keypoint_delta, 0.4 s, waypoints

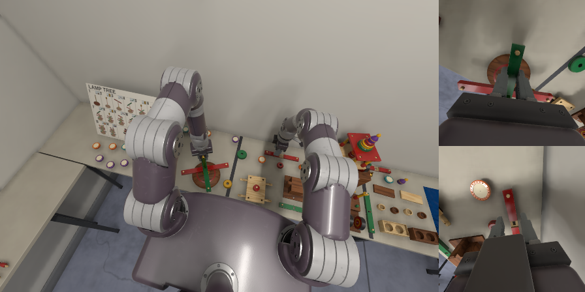R 310 859 472, 0 100 0, 25 0 97, 37. L -81 812 406, 0 100 0, 98 0 19, 21. Base. Camera 916, 0 87 50, 100 0 0

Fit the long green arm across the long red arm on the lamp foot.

R501499499499501500499501500 L500506498492500498508500502 B500499500
